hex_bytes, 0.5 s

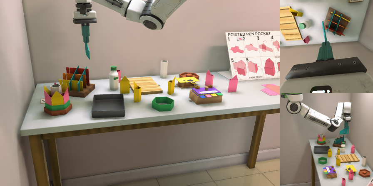R -239 214 1161, 0 100 -1, -94 0 -34, 1. Base. Camera 443, 0 38 93, 100 -1 0

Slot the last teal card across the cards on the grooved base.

811AED80E808804C80FF5800800800
